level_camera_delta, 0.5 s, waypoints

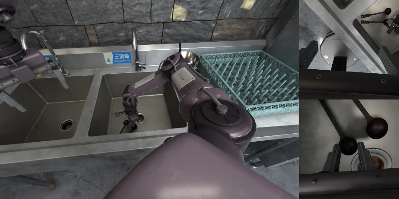R -125 740 436, -7 99 -8, -54 3 84, 30. L -317 260 251, 0 100 0, 63 0 78, 110. Camera 811, 0 74 67, 100 0 0

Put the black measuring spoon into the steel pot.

R460494420493451495500 L500500500500500500500
